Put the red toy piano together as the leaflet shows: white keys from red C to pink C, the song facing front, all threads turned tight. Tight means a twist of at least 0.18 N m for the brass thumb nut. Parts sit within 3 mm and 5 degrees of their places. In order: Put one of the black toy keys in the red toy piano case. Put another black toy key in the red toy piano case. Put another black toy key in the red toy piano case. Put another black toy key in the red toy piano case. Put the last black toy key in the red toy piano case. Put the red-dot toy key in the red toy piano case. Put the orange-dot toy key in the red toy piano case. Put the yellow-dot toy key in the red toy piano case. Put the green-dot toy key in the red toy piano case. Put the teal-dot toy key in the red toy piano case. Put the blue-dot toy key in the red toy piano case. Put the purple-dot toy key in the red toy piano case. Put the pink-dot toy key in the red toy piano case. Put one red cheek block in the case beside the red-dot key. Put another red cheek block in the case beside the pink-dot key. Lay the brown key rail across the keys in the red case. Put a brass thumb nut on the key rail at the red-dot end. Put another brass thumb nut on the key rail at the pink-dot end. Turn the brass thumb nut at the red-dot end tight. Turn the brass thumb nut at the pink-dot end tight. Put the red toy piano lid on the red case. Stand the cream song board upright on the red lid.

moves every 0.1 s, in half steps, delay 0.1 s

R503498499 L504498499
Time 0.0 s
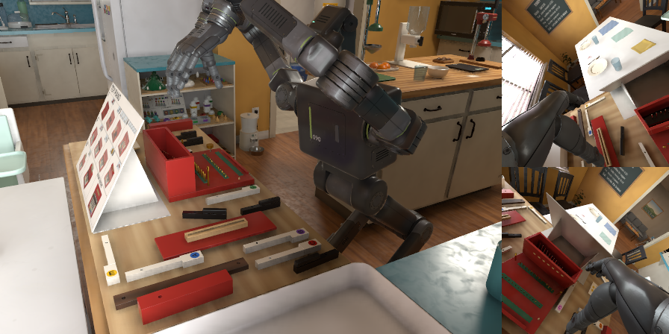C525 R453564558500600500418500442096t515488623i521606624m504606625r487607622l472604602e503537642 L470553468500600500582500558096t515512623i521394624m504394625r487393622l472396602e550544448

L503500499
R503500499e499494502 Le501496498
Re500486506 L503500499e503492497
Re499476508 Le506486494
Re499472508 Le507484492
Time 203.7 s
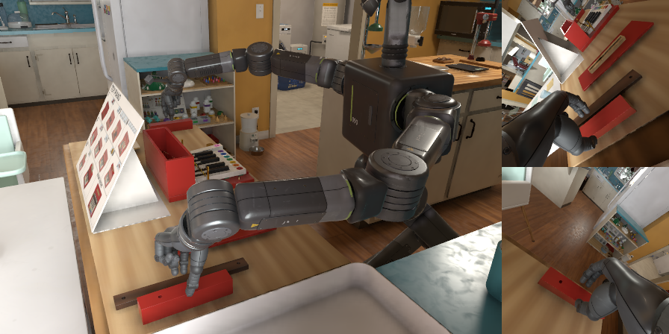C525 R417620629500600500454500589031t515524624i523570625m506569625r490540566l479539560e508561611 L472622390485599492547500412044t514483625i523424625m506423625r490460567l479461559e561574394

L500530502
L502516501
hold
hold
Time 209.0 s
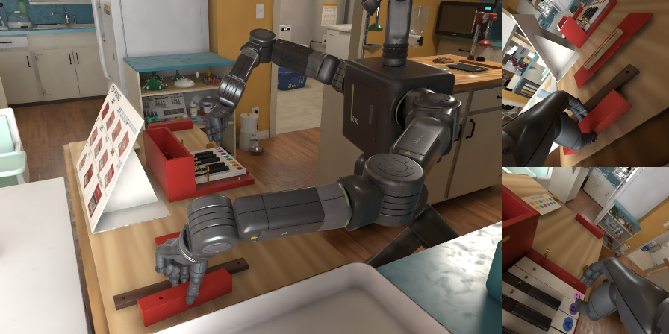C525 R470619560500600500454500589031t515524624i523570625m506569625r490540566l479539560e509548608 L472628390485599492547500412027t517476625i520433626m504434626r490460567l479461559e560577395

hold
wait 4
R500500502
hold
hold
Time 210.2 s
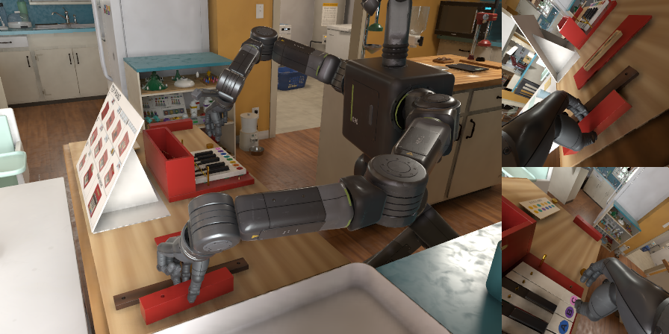C525 R469615562500600500454500589037t515521624i523573625m506573625r490540566l479539560e510547609 L473627392485599492547500412027t517476626i520433626m504435625r490460567l479461559e561577395

R447504577 L533450589
R440512589 L529456606
R436516590 L522470612
R435514588 L516478614
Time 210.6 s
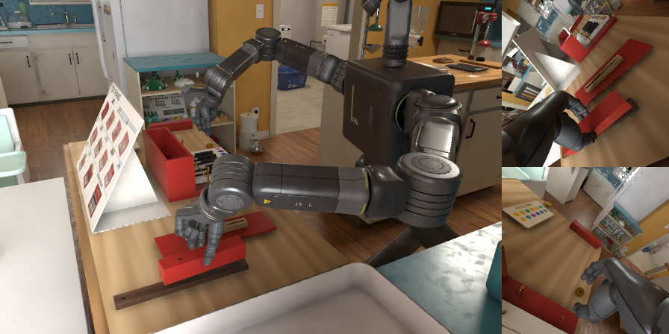C525 R458616577500600500454500589045t515517624i523577625m506577625r490540566l479539560e514549616 L479618409485598491547500412027t517476626i520433626m504435625r490460567l479461559e571573389

R434512589e511512520 L516480614e498488500
R436510588e510508514 L516480614e489484505
R436506588 L516478614
R437504588 L514480614
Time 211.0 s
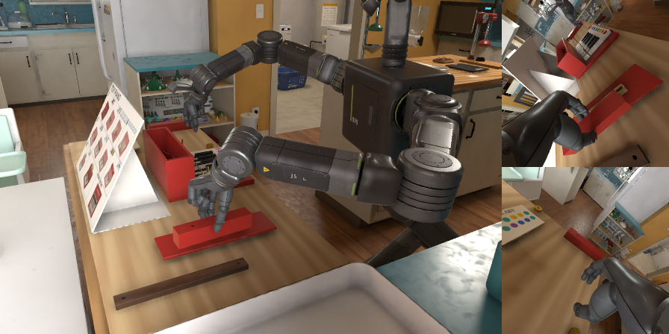C525 R444619594500600500454501589045t515517624i523577625m506577625r490540566l479539560e516551621 L481615432485598491547500412027t517476626i520433626m504435625r490460567l479461559e571571389

R435502586 L514480614
R433500585 L514478614500502500500
R433498585e483512480 L514478612e455480526
R435494584e476514471 L512478613e450476531
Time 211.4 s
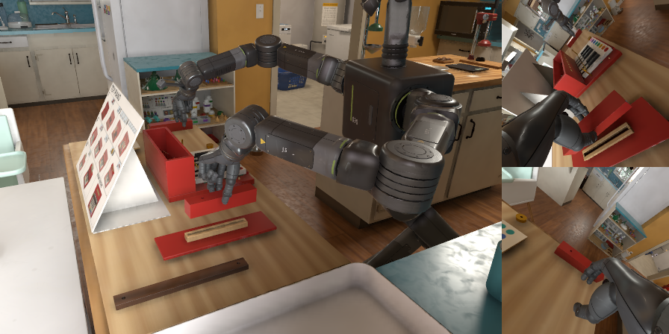C525 R431620612500600500454501589045t515517624i523577625m506577625r490540566l479539560e515555621 L484611455485598491547499411027t517476626i520433626m504435625r490460567l479461559e565569392

R437494580e472520462 L512478613502500500500e447478536
R450498562 L512478613e441480546
R464504544 L509480611e440480550
R482502519 L507480610e440480556
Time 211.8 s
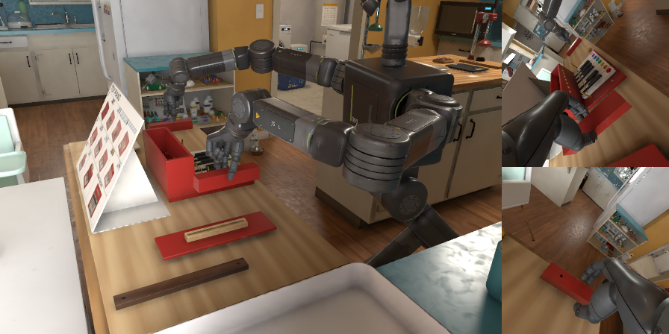C525 R419620628500600500454501589045t515517624i523577625m506577625r490540566l479539560e510559614 L486607478485599492546499411027t517476626i520433626m504435625r490460567l479461559e554564399

R495500505 L503482611e438480565
L494482609e438480573
L487492598
L477500565500502502500
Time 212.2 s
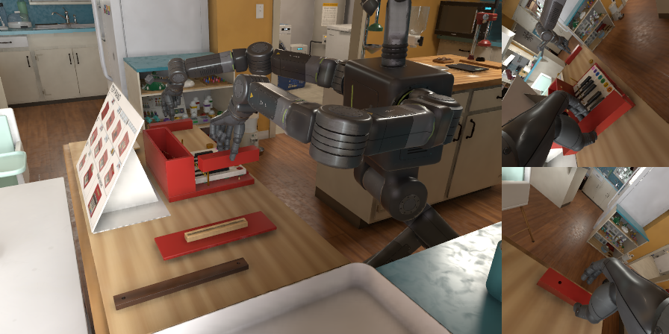C525 R417621630500600500454500589045t515517624i523577625m506577625r490540566l479539560e508561612 L485604500485599492546499411027t517476626i520433626m504435625r490460567l479461559e541560412

L473510532
R503494495 L481508505
L493502498
hold
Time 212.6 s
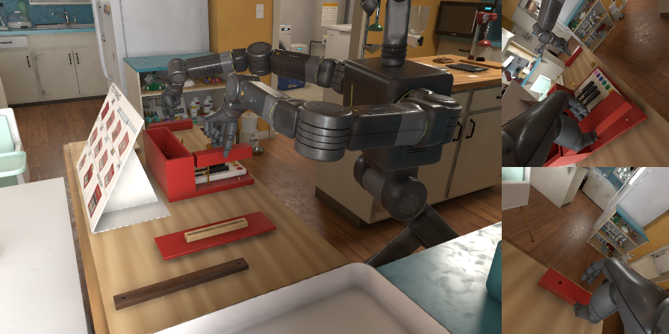C525 R417621629500600500454500589045t515517624i523577625m506577625r490540566l479539560e508560612 L480606507485599492546500411027t517476626i520433626m504435625r490460567l479461559e535561420

hold
hold
hold
hold
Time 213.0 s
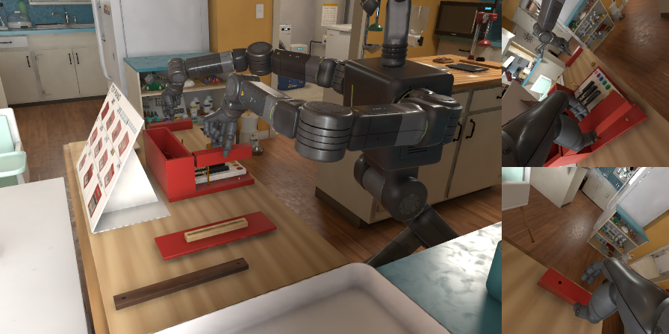C525 R417621629500600500454500589045t515517624i523577625m506577625r490540566l479539560e508560612 L480606507485598492546500411027t517476626i520433626m504435625r490460567l479461559e535561421

hold
hold
R503494495 L503498495
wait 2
L504496499
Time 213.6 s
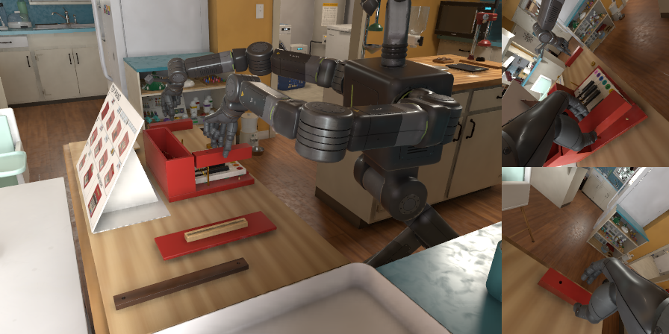C525 R417620629500600500454500589045t515517624i523577625m506577625r490540566l479539560e508560611 L480606507485598492546500411027t517476626i520433626m504435625r490460567l479461559e536561420

hold
hold
L503498497501504498500
L503500495502510493500
L503502495502510493500
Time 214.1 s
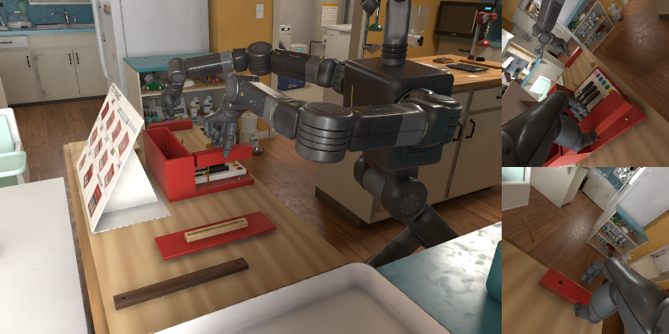C525 R417620629500600500454500589045t515517624i523577625m506577625r490540566l479539560e508560611 L480606507486599493544500410027t517476626i520433626m504435625r490460567l479461559e536561420

L503502497503508495500
L504502499
L504504499
L501506498
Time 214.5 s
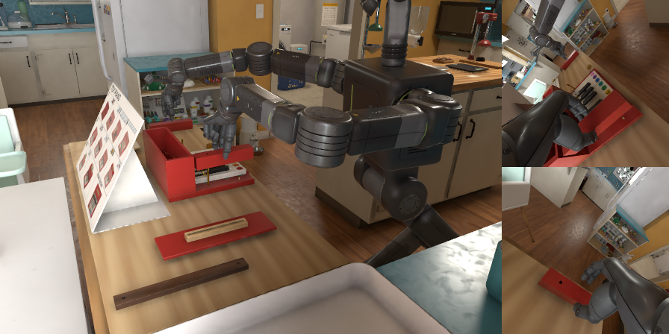C525 R417620629500600500454500589045t515517624i523577625m506577625r490540566l479539560e508560611 L480607506489599495540500408027t517476626i520433626m504435625r490460567l479461559e535563420

L501508498
L501510498
L504514499
L504522499
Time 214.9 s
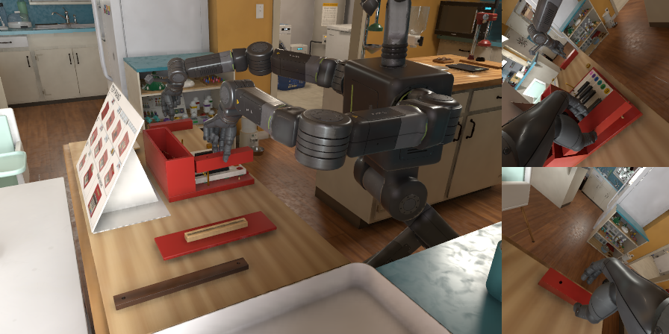C525 R417620629500600500454500589045t515517624i523577625m506577625r490540566l479539560e508560612 L480609506489599495540500408027t517476626i520433626m504435625r490460567l479461559e535564420

L504528499
L503534497
L501534498e499512502
L502530500
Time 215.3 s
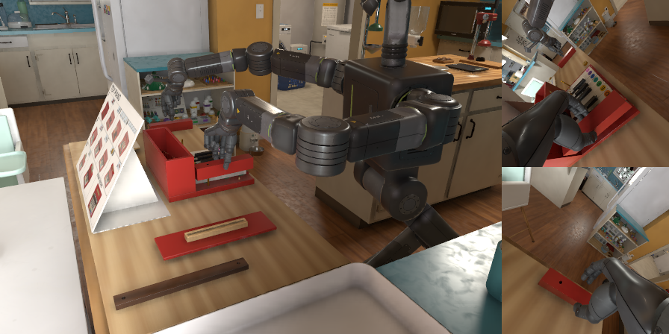C525 R417620629500600500454500589045t515517624i523577625m506577625r490540566l479539560e508560611 L481616506489599495540500408027t517476626i520433626m504435625r490460567l479461559e535568420

L502524500
L504518499
L503512497
L503510497
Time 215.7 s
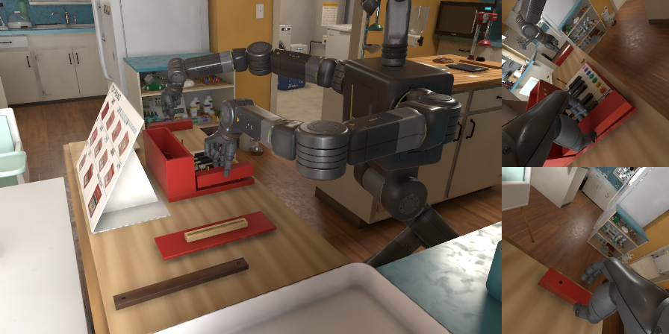C525 R417620629500600500454500589045t515517624i523577625m506577625r490540566l479539560e508560611 L480621506489599495540500408027t517476626i520433626m504435625r490460567l479461559e535570420

L502508500
L502504500
hold
hold
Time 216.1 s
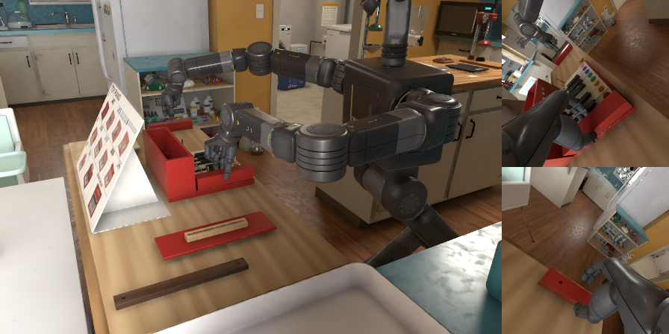C525 R417620629500600500454500589045t515517624i523577625m506577625r490540566l479539560e508560611 L480623506489599495540500408027t517476626i520433626m504435625r490460567l479461559e535571420

hold
Lt498497499i500507498m500501500
Lt500499500i500501500m500501500
Lt500501500i500499500m500499500
Li500498500m500498500
Lt500501500i500497500m500498500
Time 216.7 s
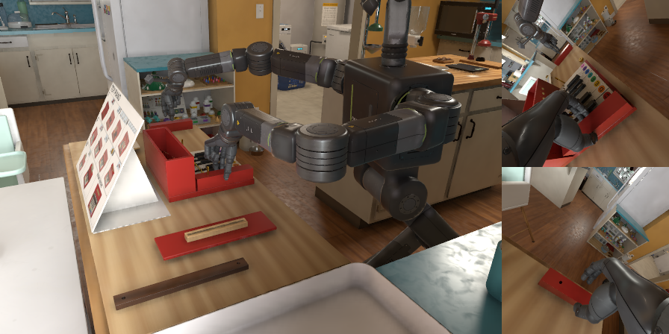C525 R417620629500600500454500589045t515517624i523577625m506577625r490540566l479539560e508560611 L480623506489599495540500408031t517479626i520433626m504434626r490460567l479461559e535571420

Lt500502500i499497500m500498500
Lt499506499i501493500m501492500
Lt499505499i502493500
Lt499502499i503496499
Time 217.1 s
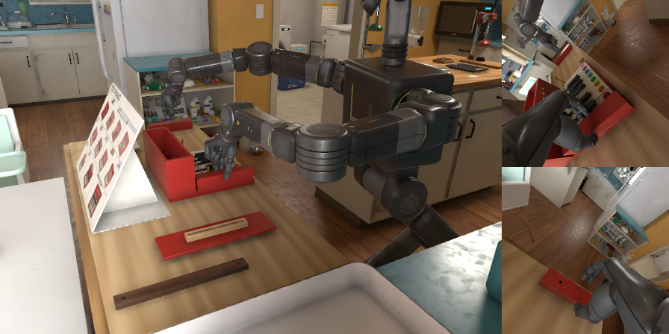C525 R417620629500600500454500589045t515517624i523577625m506577625r490540566l479539560e508560611 L480623506489599495540500408037t517481626i520428626m504430626r490460567l479461559e535571420

Lm502495500
Lt499499500i502499499m502495500
Lt499499500m502495500
hold
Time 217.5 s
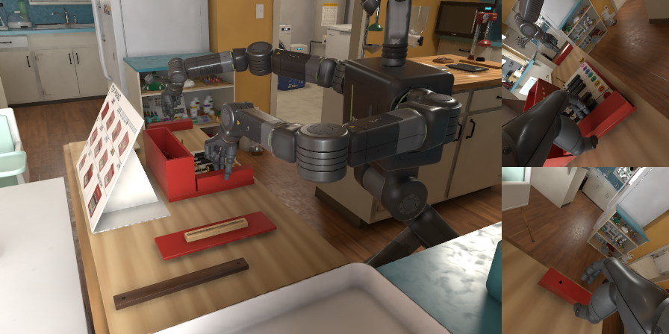C525 R417620629500600500454500589045t515517624i523577625m506577625r490540566l479539560e508560611 L480623506488599495540500408043t516483625i523425625m506426625r490460567l479461559e536571420

Lm501495501
L502496500
L502490500m501495501
L502478500
L502464500m500496501
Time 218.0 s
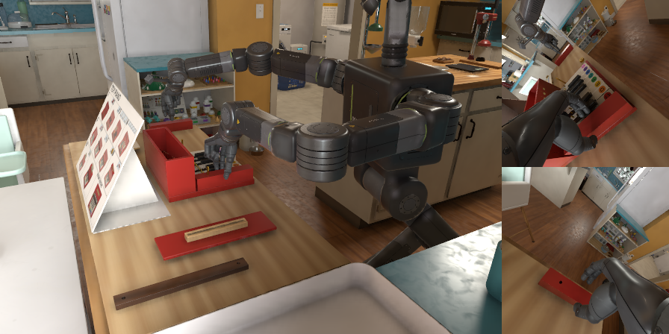C525 R417620629500600500454500589045t515517624i523577625m506577625r490540566l479539560e508560611 L480622506489599495540500408044t515482625i524424625m507423625r490460567l479461559e535571420

L504466499m499501500
L503480497m499503500
hold
hold
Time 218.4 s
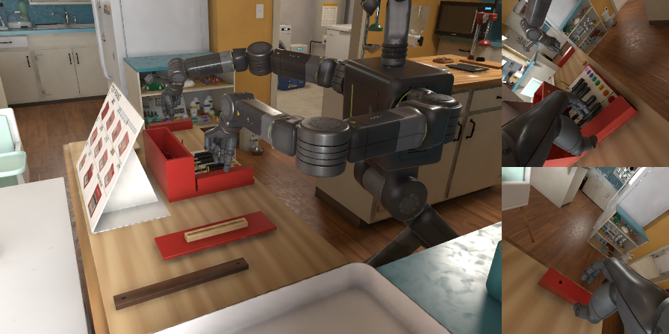C525 R417620629500600500454500589045t515517624i523577625m506577625r490540566l479539560e508560611 L481617506488599495540500408044t515482625i524424625m507423625r490460567l479461559e535568420

Lm500501500
R503498497
R501512498
R498526499
R498534499
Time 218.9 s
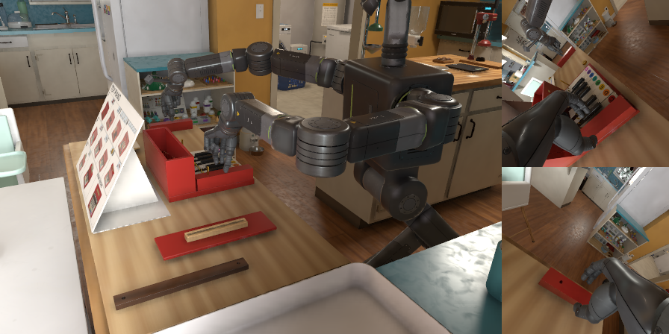C525 R417621629500600500454500589045t515517624i523577625m506577625r490540566l479539560e508561611 L480617506489599495540500408044t515482625i524424625m507424625r490460567l479461559e535568420

R502530500
R504518499
L504496499
hold
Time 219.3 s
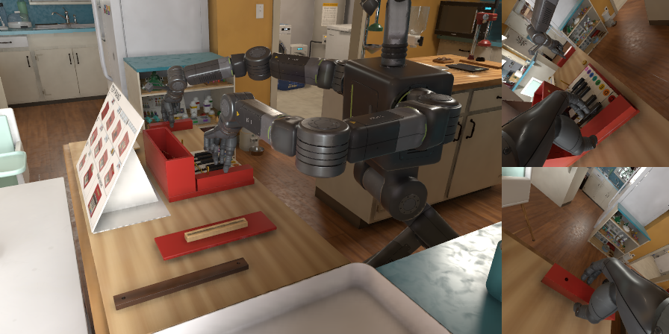C525 R417628629500600500454500589045t515517624i523577625m506577625r490540566l479539560e507564610 L480617506489599495540500408044t515482625i524424625m507424625r490460567l479461559e535568420

hold
hold
Rt502513500i498491501m498488500
hold
Ri498489500
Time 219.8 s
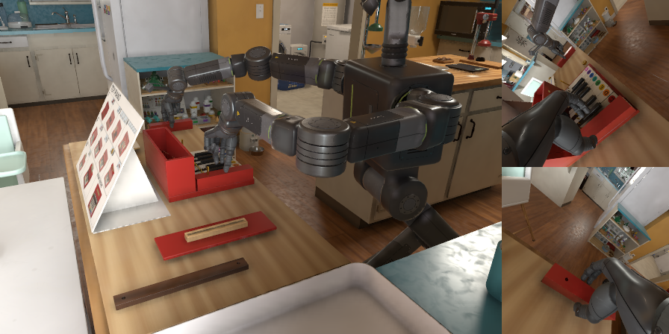C525 R417628629500600500454500589040t515520624i523575625m505575625r490540566l479539560e507564610 L480617506489599495540500408044t515482625i524424625m507424625r490460567l479461559e535568420

Rt501508500i499492499m500493499
Rt501513499i499487498m500490498
Rt501518498i499485497m500489498
Rt502524495i499485496
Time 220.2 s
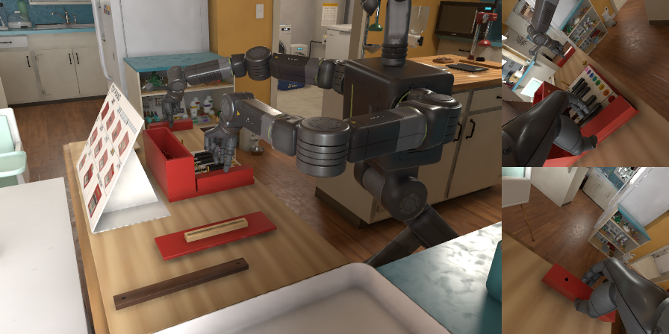C525 R417627629500600500454500589028t516524626i521567626m504567626r490540566l479539560e507564610 L481617506489599495540500408044t515482625i524424625m507424625r490460567l479461559e535568420

Rt502528492
hold
hold
R514486488
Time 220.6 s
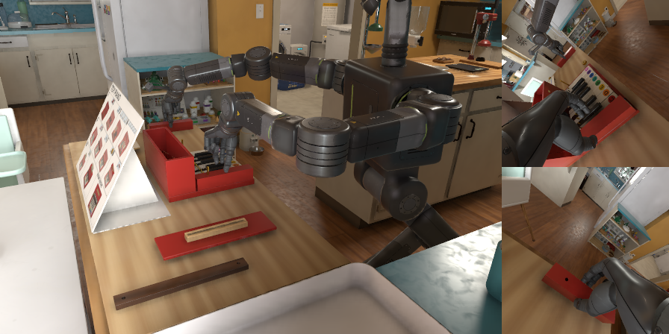C525 R417627629500600500454500589027t517525626i521567627m503567627r490540566l479539560e507564610 L481617506489599495540500408044t515482625i524424625m507424625r490460567l479461559e535568420

R527470475
R546460453
R560458434
R568462419e529462532 Le499498502
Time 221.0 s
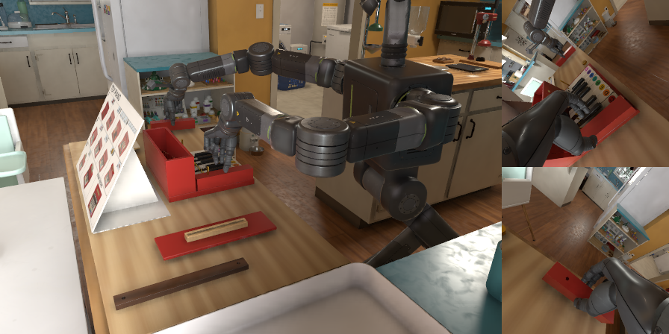C525 R421624624500600500454500589027t517525626i521568627m503567627r490540566l479539560e511560615 L480617506489599495540500408044t515482625i524424625m507424625r490460567l479461559e535568420

R565466416e521466519
R565470412e513472509
R560470411e506476500
R560470409
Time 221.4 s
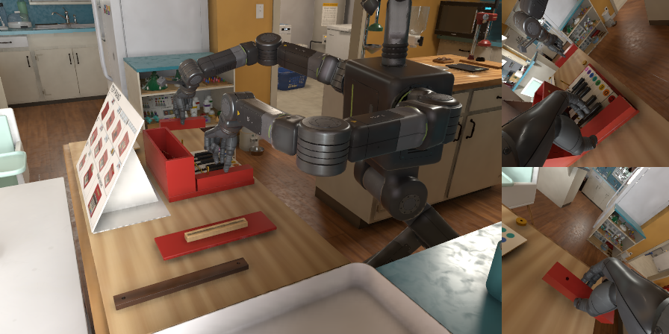C525 R434617608499600500454499589027t517525626i521568627m503567627r490540566l479539560e516553621 L481616506488599495540500408044t515482625i524424625m507424625r490460567l479461559e536568420

R557468405
R550466405
R546464402e484478467
R541466399e479474456
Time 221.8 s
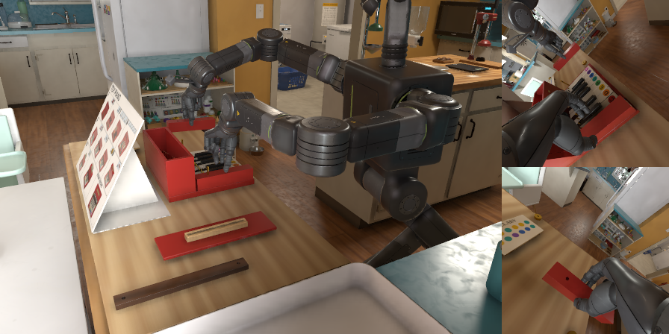C525 R445612590499600500454500589027t517525626i521568627m503567627r490540566l479539560e515549619 L481616506489599495540500408044t515482625i524424625m507424625r490460567l479461559e535568420

R536468398e477474450
R531468400e475474442
R524474405
R515488426
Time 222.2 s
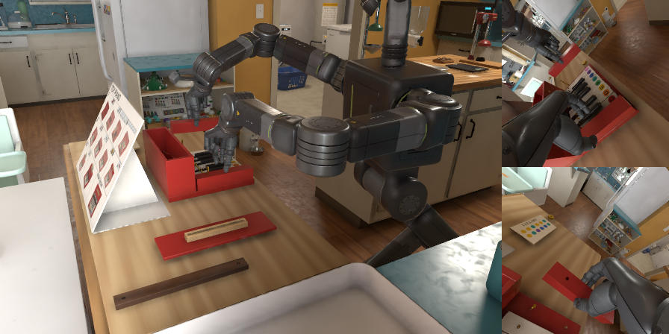C525 R452606570499600500454500589027t517525626i521568627m503567627r490540566l479539560e511544609 L480616506489599495540500408044t515482625i524424625m507424625r490460567l479461559e535568420

R506504451
R502506477
hold
hold
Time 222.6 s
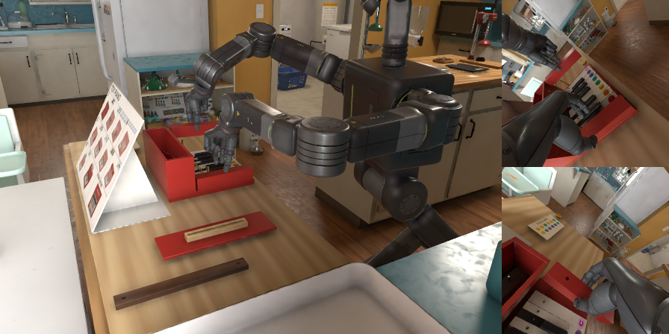C525 R453605559500600500454500589027t517525626i521568627m503567627r490540566l479539560e508543602 L480617506489599495540500408044t515482625i524424625m507424625r490460567l479461559e535568420

hold
R502498500
hold
hold
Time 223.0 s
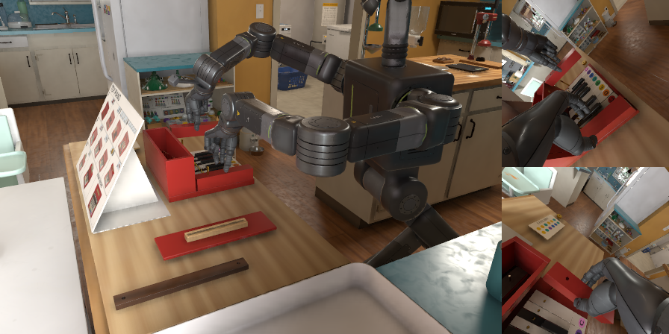C525 R454605559500600500454500589027t517525626i521568627m503567627r490540566l479539560e508543602 L481617506489599495540500408044t515482625i524424625m507424625r490460567l479461559e535568420

hold
hold
R502496501
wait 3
R501500496502494500500
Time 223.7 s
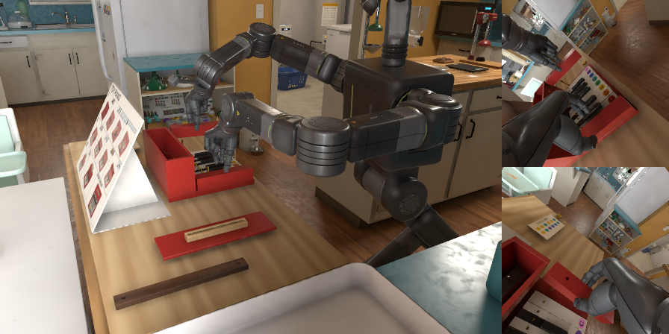C525 R453605559500600500454500589027t517525626i521568627m503567627r490540566l479539560e508543602 L481617506489599495540500408044t515482625i524424625m507424625r490460567l479461559e535568420

R500502494503490497500
R500502494503490495500
R501500496503492497500
R501502498
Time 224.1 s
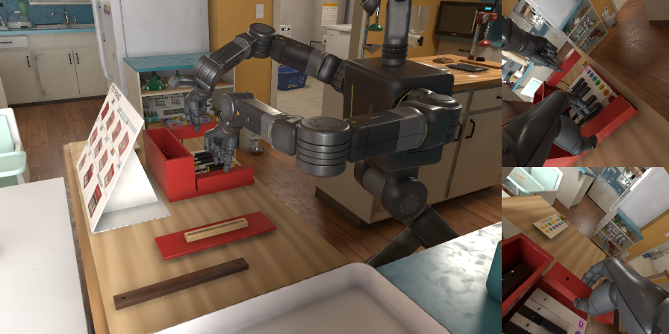C525 R453606558502600501449500586027t517525626i521568627m503567627r490540566l479539560e507543601 L480617506489599495540500408044t515482625i524424625m507424625r490460567l479461559e535568420

R502504500
R502506500
R502506500
R503510497
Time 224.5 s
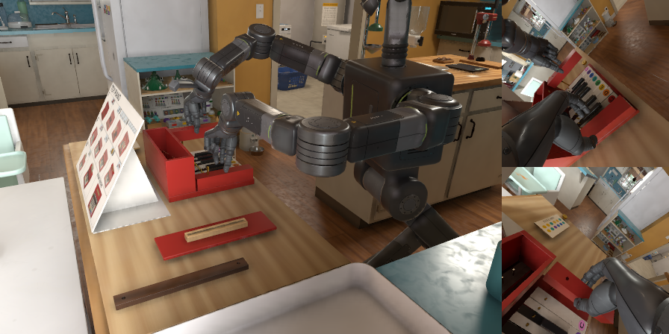C525 R453608559502600502448499586027t517525626i521568627m503567627r490540566l479539560e507544601 L481617506489599495540500408044t515482625i524424625m507424625r490460567l479461559e535568420

R503514497
R502522500
R502528500
R502532500e495512495
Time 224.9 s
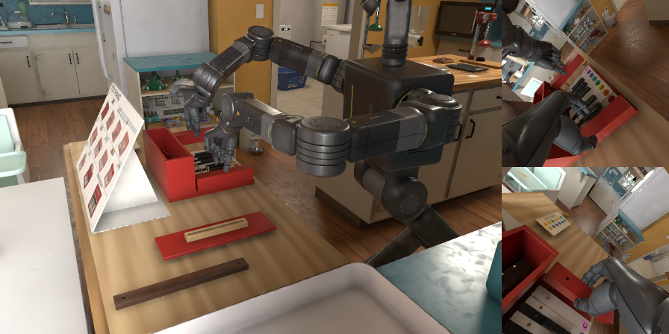C525 R453612558502600502448499585027t517525626i521568627m503567627r490540566l479539560e506546601 L481617506489599495540500408044t515482625i524424625m507424625r490460567l479461559e535568420

R504532499e494510491
R503528497
R504524499
R502518500
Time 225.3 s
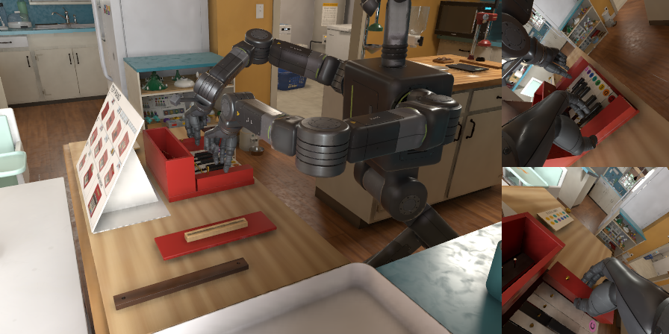C525 R453619558502600502448499586027t517525626i521568627m503567627r490540566l479539560e505548600 L480617506489599495540500408044t515482625i524424625m507424625r490460567l479461559e535568420

R502514500
R502510500
R502506500
R502502500
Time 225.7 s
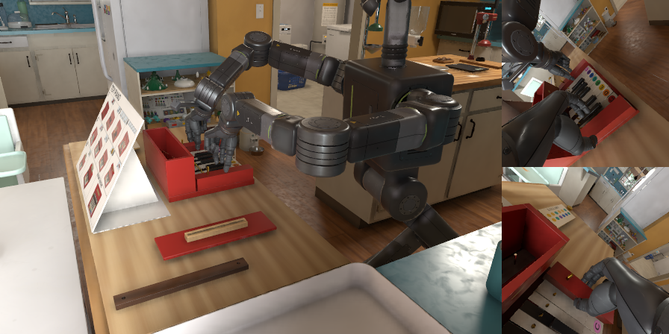C525 R453622558502600502448499585027t517525626i521568627m503567627r490540566l479539560e505550600 L481617506489599495540500408044t515482625i524424625m507424625r490460567l479461559e535568420

hold
hold
hold
E508499
E528496
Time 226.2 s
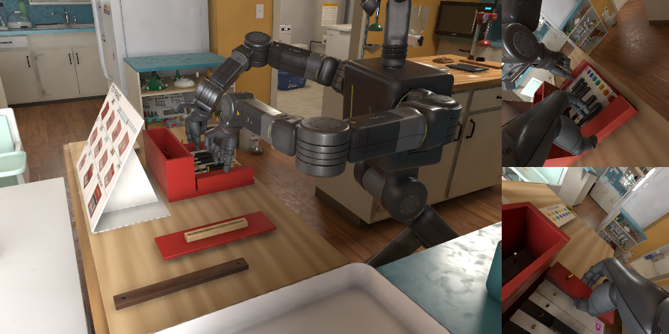C525 R453623558502600502448499585027t517525626i521568627m503567627r490540566l479539560e505551600 L480617506489599495540500408044t515482625i524424625m507424625r490460567l479461559e535568420

E559492
E593487
E622482
E640479
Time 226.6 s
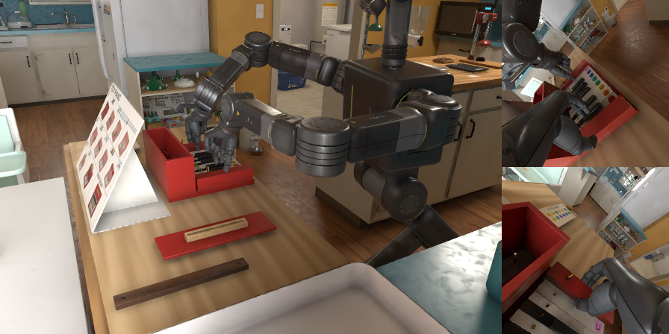C525 R453623558502600502448499586027t517525626i521568627m503567627r490540566l479539560e505551600 L480617506489599495540500408044t515482625i524424625m507424625r490460567l479461559e535568420

E645478
E639480
E620483
E590487
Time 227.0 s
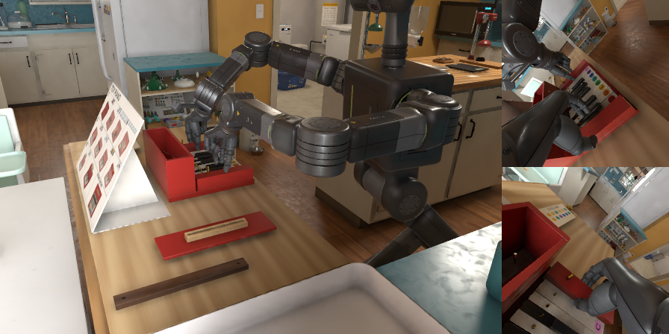C525 R453623558502600502448499586027t517525626i521568627m503567627r490540566l479539560e505551600 L481617506489599495540500408044t515482625i524424625m507424625r490460567l479461559e535568420

E554492
hold
hold
hold
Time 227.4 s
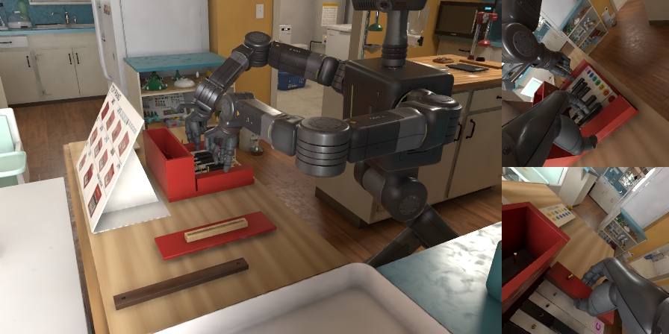C525 R453623558502600502448499586027t517525626i521568627m503567627r490540566l479539560e505551600 L481617506489599495540500408044t515482625i524424625m507424625r490460567l479461559e535568420

hold
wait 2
Rt498504499i500488497m500493498 L505490478502500499500t500497500i500502501m500503500
Rt499501499i500496499m500497499 L506482451503500497500t500494499i500502500r500500499
Rt500501500i500501500m500501500 L506486417505498496500t501482496i499508499m499508498r500500497l500499498
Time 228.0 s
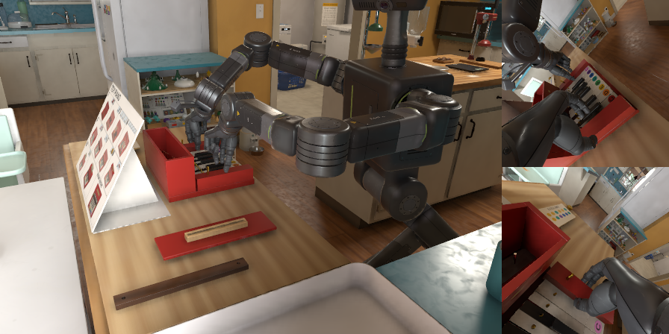C525 R453623559502600502448499586028t517524626i521567627m503567627r490540566l479539560e505551600 L481616505489599495540500408043t515482625i524424625m507425625r490460567l479461559e536568419

Rt500502500i500503500m500503500 L504498392506498498500t500496499i500503499m500502499r500500499l500499500e555510431
R503490497t500501500i500503500m500503500 L504508380506498498500t500505501i500500501m500499500r500500501l500500501
R502480499t500499500i499503500m500503500 L503508378506498498500t499509502
R502468499t500495499i500505499m500505499 L499510379503498497500i500499500m500498501
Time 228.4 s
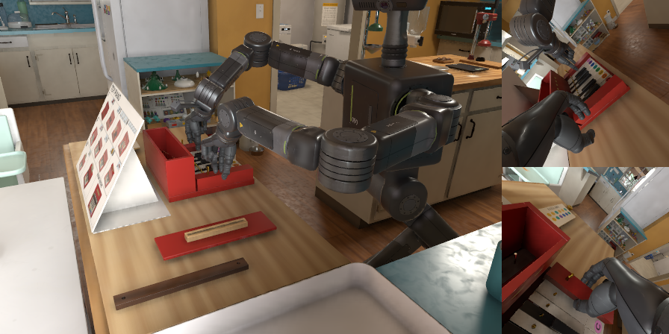C525 R453622558502600502448499586032t517523626i521570627m503569627r490540566l479539560e505550600 L481615486491600499541503409031t515474623i524429625m506429624r490460565l479461559e546570406

R503464500t499493499i501508499m501508499 L496512379503498497500
R503474500i502505499m502506498 L494512380503498497500e549514465
R501488502t499498499i502502500m502503499 L494510380503498497500e541508471
Rt499501499i502499500m502500499 L490510381503498497500e532504479
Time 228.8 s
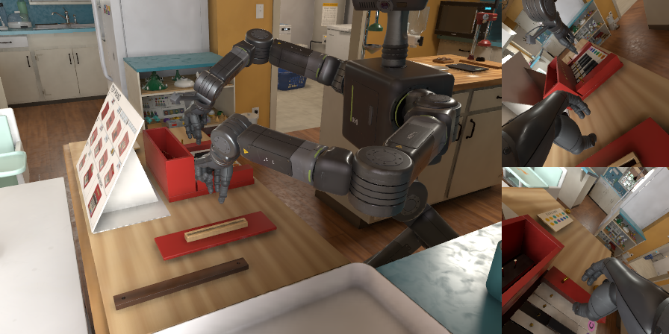C525 R453617558502600502448499586045t516516625i522577626m504576626r490540566l479539560e506548601 L481618461492600502542505409037t515479624i524428625m506427625r490460566l479461560e558574397

Rm501499500 L489512380503498497500
L487510381503498497500
L487510381503498497500
L484510381503498497500
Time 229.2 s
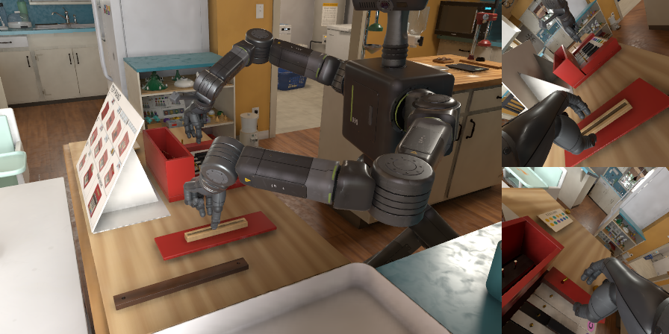C525 R453616558502600502448499586044t515517624i523576626m506576625r490540566l479539560e506548601 L478621437494600504544507410037t515479624i524428625m506427625r490460566l479461560e563576393

L483510382
L482510385502498499500e467500520
L481512389503498497500e453496534
L483516408e444496542
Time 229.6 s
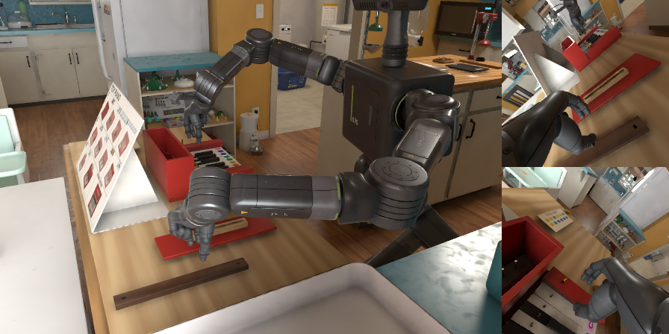C525 R453616558502600502448499586043t515517624i523576626m506576625r490540566l479539560e506548601 L475623413495600507545508411037t515479624i524428625m506427625r490460566l479461560e561578395

L488516435
L495510465
hold
hold
